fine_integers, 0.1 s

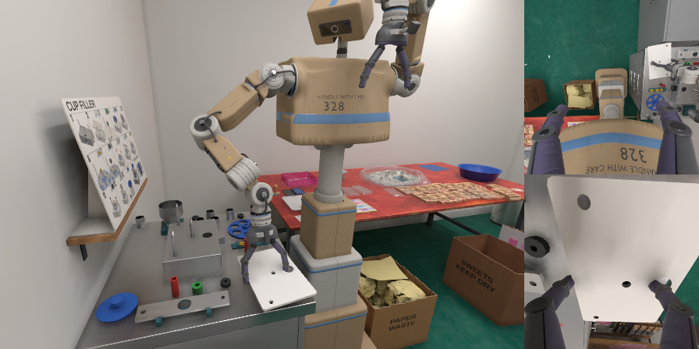R 337 -378 911, 26 3 -96, -13 99 0, 106, tips 0 -62 147, 0 61 147. L 284 -16 1440, 0 0 -100, 0 -100 0, 126, tips 0 75 146, 0 -74 147. Base. Camera 941 -549 1409, -92 24 -30, 25 97 0
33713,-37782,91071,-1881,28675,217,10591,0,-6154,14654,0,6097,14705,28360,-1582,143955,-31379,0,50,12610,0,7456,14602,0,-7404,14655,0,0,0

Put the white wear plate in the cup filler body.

31575,-39535,94676,-1989,28312,287,9137,0,-4382,14821,0,3362,14842,28337,-1545,143972,-31384,-3,42,12610,0,7456,14602,0,-7404,14655,-4,2,0
